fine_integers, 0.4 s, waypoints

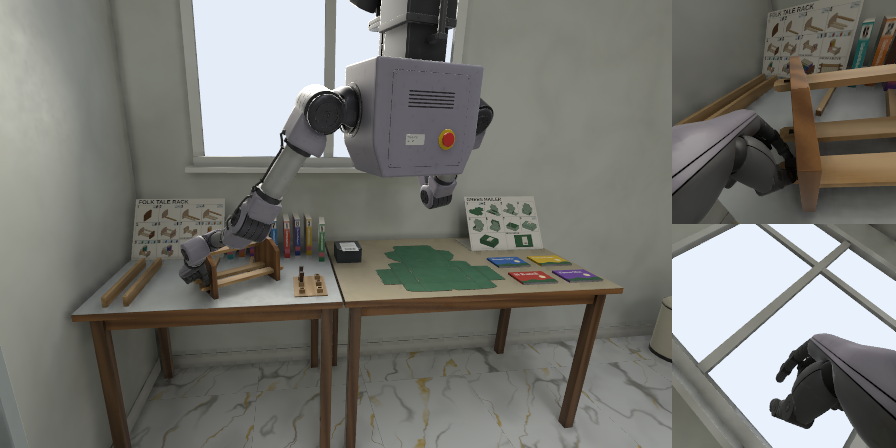R 578 -315 1440, 78 -12 -61, 62 11 77, 11, tips 15 28 124, 22 65 125, 5 43 74, -11 40 66, -27 38 59. L 519 506 847, 21 -38 -90, -81 -59 5, 1, tips 15 -35 125, 21 -59 126, 5 -45 63, -12 -43 56, -28 -40 51. Base. Camera -796 518 1438, 89 -36 -28, -37 -93 2
57781,-31470,143985,15943,16806,6493,1134,1482,2783,12407,2209,6516,12513,500,4319,7385,-1129,3985,6579,-2704,3756,5922,51868,50553,84740,25406,-12788,5357,132,1482,-3545,12470,2148,-5894,12583,500,-4460,6290,-1179,-4311,5602,-2772,-4002,5091,0,0,0

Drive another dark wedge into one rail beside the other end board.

57771,-31473,143984,15943,16807,6492,1201,1492,2821,12408,2199,6511,12514,500,4319,7394,-1139,3977,6578,-2739,3792,5954,51866,50536,84709,25410,-12786,5366,1283,1572,-2678,12472,2258,-6750,12589,500,-4410,6790,-1179,-4161,6052,-2772,-3902,5441,-4,-9,0
